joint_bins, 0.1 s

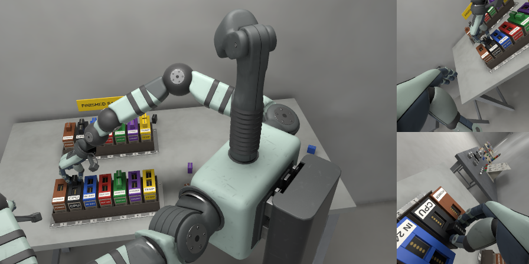R joints 111 -10 50 70 30 -4 -37, 577 123 953, 2 -1 -100, 79 61 1, 14, tips 11 24 104, 20 50 106, 6 51 105, -8 36 47. L joints 156 80 42 106 66 -17 -89, 454 380 1073, 0 0 -100, -87 50 -1, 81, tips 13 27 93, 18 -105 93, 4 -106 95, -11 -106 91. Torso joints 754. Base. Camera -253 590 1873, 45 -62 -64, -81 -59 0

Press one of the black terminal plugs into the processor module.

130 129 129 129 129 128 128 72 129 126 128 128 132 128 128 132 128 128 127 130 128 128 128 128 128 128 128 255 128 128 128 128 128 128 128 128 128 128 128 128 128 128 128 128
